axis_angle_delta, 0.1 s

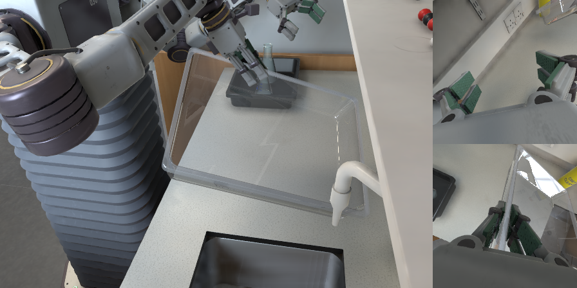R 540 -51 281, 49 16 -86, 16 -98 -9, 11. L 657 311 268, 72 -49 -49, -63 -76 -17, 112. Camera 646 -818 647, -22 78 -59, 97 22 -7

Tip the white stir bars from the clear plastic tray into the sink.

right position: -1.8 -4.7 1.2; rotation: 0.15 0.93 0.35 2.8; gripper: 0.0
left position: 0.0 0.0 0.0; rotation: 0.89 0.32 0.33 0.1
